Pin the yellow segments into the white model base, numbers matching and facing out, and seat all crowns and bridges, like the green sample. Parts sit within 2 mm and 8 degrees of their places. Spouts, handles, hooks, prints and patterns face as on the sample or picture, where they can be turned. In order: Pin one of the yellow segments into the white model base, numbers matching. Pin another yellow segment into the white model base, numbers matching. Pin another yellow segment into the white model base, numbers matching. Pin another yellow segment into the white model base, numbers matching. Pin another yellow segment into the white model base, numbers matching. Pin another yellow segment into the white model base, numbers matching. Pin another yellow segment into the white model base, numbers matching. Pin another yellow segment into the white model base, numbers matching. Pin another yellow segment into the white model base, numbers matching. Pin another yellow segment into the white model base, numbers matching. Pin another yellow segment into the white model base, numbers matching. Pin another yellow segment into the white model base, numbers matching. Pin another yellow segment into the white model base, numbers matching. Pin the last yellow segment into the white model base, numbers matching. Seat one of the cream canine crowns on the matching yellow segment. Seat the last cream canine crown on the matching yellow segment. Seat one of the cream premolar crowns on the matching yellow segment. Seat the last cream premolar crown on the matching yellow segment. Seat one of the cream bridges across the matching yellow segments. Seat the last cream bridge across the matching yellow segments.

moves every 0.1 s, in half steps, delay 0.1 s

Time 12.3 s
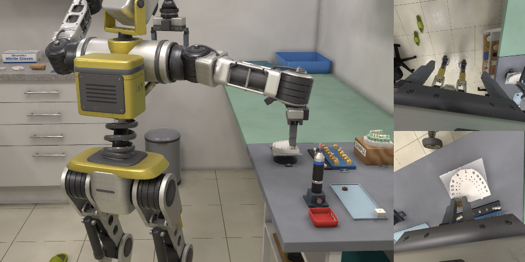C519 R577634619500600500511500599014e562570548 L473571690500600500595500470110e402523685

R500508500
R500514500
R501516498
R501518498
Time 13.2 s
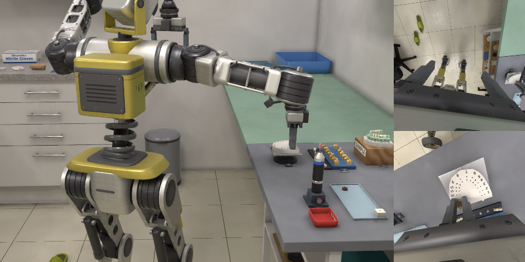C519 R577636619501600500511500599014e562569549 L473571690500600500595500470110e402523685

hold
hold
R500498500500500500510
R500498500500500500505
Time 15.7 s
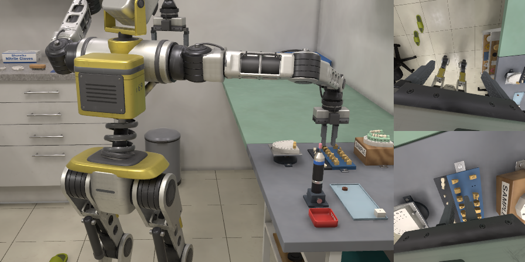C519 R611641634500600500600500504022e573562577 L473571690500600500595500470110e402522685

hold
hold
hold
R500502500
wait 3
R499516502
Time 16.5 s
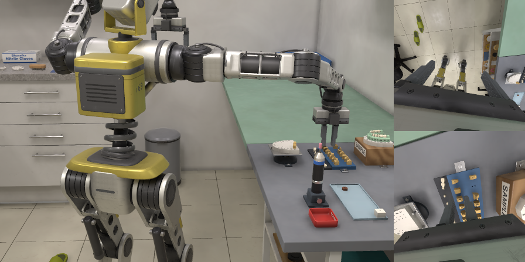C519 R611641634500600500600500504022e573562577 L473571690500600500595500470110e402522685

R499530502
R500528500
R500520500
R500510500
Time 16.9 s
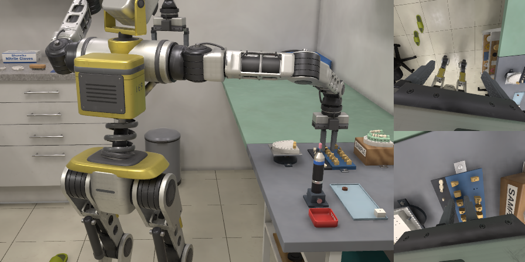C519 R611646634500600500600500504022e574563579 L474571690500600500595500470110e402522685

hold
hold
R500500500500500500494
hold
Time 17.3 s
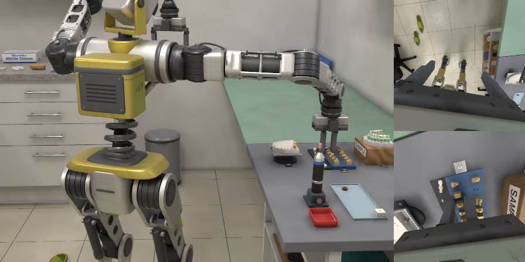C519 R611647634500600500600500504021e574563580 L473571690500600500595500470110e402522685

R500500500500500500494
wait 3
R500500500500500500495
hold
hold
R500482500
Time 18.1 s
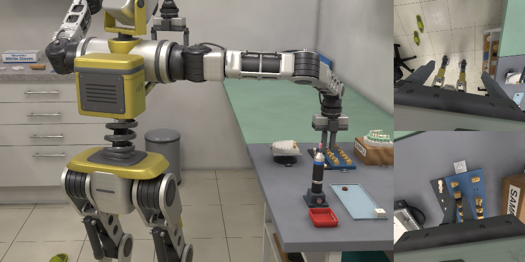C519 R611647634500600500600500504014e574563580 L473571690500600500595500470110e402522685

R500462500500494500500
R490444497500472500500
R479432492500446500500
R459430483500430500500
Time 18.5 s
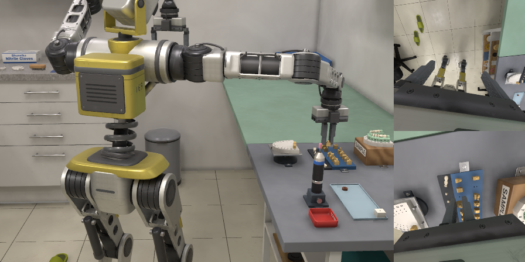C519 R610638634500600500598500519014e573562576 L473571690500600500595500470110e402522685

R438438475500422500500
R421458469500420500500
R412478464499420502500e471526436
R408492463499420502500
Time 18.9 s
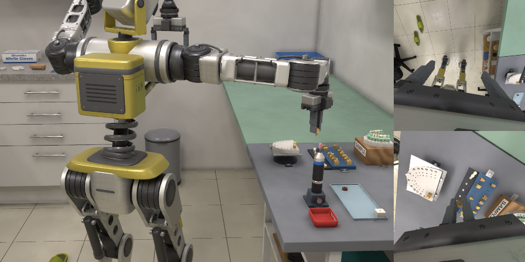C519 R596626628501600501571499570014e569564562 L473571690500600500595500470110e402522685

R408502463499420502500
R420510468498430501500
R438516475498446501500
R464526486499470502500
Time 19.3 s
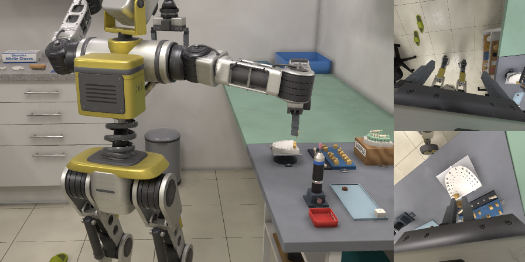C519 R578626620501600500523500597014e563568550 L473571690500600500595500470110e402523685

R489532495
R500528500
R500520500500500500500
R498512499e499506498
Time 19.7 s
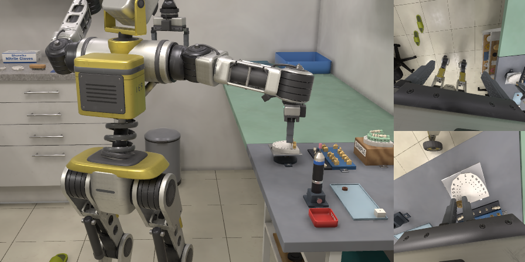C519 R575632619500600500515500599014e562568548 L474571690500600500595500470110e402522685

hold
hold
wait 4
R502500501
R504500501
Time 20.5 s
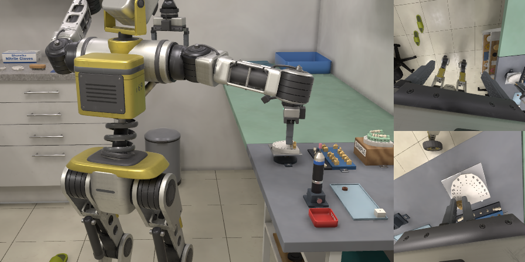C519 R575633619500600500514500599014e562569548 L473571690500600500595500470110e402522685

hold
hold
R500506500
R500510500
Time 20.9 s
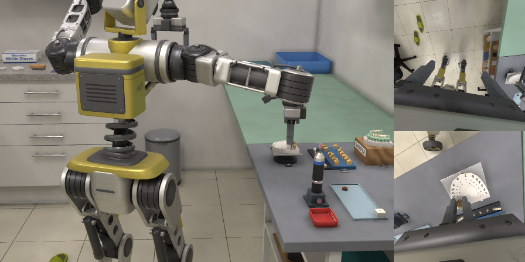C519 R575633619500600500515500599014e562569549 L473571690500600500595500470110e402522685

R500508500
hold
hold
R500510500
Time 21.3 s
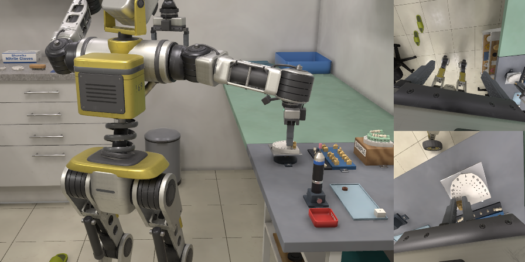C519 R575634619500600500515500599014e562569549 L473571690500600500595500470110e402522685

R500516500
R500518500
R502516501
R502512501
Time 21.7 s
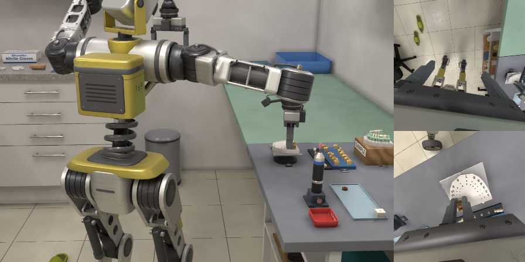C519 R575636619500600500515500599014e562568549 L473571690500600500595500470110e402522685

hold
R500506500
R500500500
hold
hold
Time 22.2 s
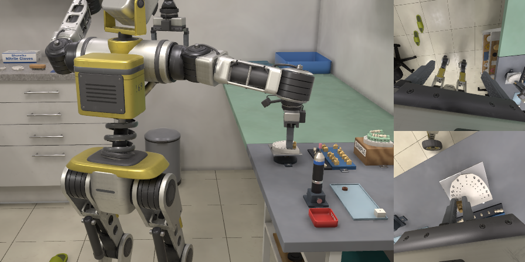C519 R575637619500600500515500599014e562568549 L473571690500600500595500470110e402523685

R502500501500500500510
R502500501500500500505
hold
hold
